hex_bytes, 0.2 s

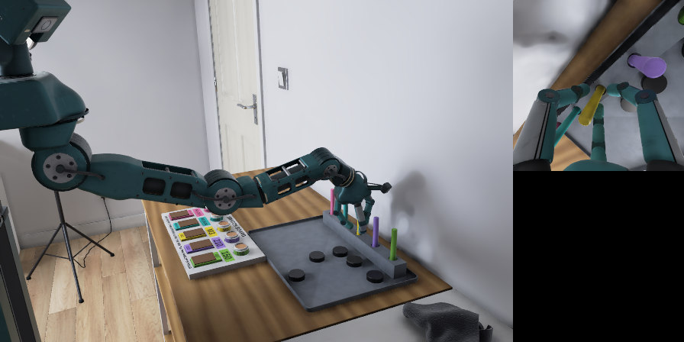R 253 547 1097, 22 97 14, -80 26 -54, 31, tips 0 -24 152, 21 12 152, -21 12 152. Base. Camera 618, -2 32 95, 100 6 0

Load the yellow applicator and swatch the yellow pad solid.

7FE80C836800800800C7F800800800800800800800800800800800800
